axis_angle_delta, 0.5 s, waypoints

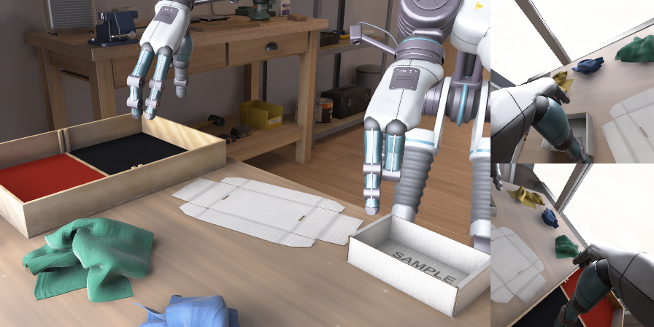R 504 -503 172, 1 -11 -99, 100 9 0, 119, tips 21 -14 152, 30 130 154, 6 130 155. L 593 -97 117, 0 0 -100, -100 0 0, 83, tips 22 14 152, 22 -126 154, 8 -54 93. Camera 1245 -22 401, -85 -37 -38, -40 92 0

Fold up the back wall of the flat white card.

right position: 1.8 0.8 -2.0; rotation: -0.58 0.36 0.73 11.3
left position: 0.0 0.0 0.0; rotation: -0.13 0.82 -0.56 0.1; gripper: 8.3; thumb: 0.0 0.0 0.0; index: 0.0 -0.4 -0.2; middle: 0.0 0.0 0.1
